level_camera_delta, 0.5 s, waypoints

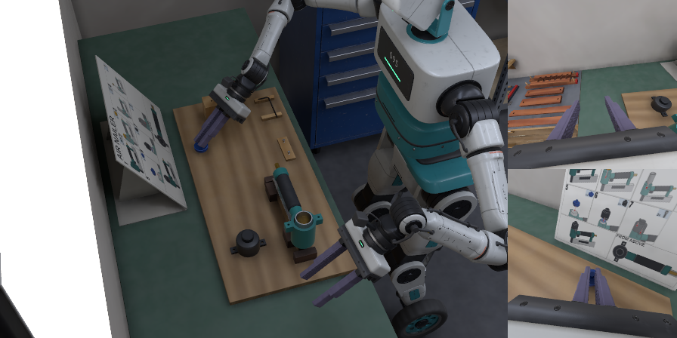R -200 1434 1335, -63 63 -46, -59 0 81, 12. L 89 1253 729, -73 64 -25, -33 0 94, 60. Base. Camera 1487, -2 76 65, 100 3 0

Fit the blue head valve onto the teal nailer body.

R594406374500464500488 L500500500 B500500500
